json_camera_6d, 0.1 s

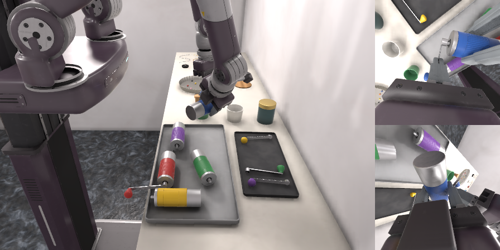R 67 -64 873, -16 32 93, -54 -82 19, 47. L 76 -105 942, 8 90 44, -74 35 -58, 1. Base. Camera 576, -1 -86 -51
{"right": {"position": [0.067, -0.064, 0.873], "rotation": [-0.823, 0.478, -0.307, -0.544, -0.818, 0.187], "gripper": 0.047}, "left": {"position": [0.076, -0.105, 0.942], "rotation": [0.671, 0.278, -0.687, -0.738, 0.346, -0.580], "gripper": 0.001}, "base": [0.000, 0.000, 0.000]}

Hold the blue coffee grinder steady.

{"right": {"position": [0.067, -0.065, 0.873], "rotation": [-0.823, 0.478, -0.307, -0.545, -0.818, 0.186], "gripper": 0.037}, "left": {"position": [0.073, -0.104, 0.939], "rotation": [0.669, 0.278, -0.689, -0.739, 0.344, -0.579], "gripper": 0.000}, "base": [0.000, 0.000, 0.000]}
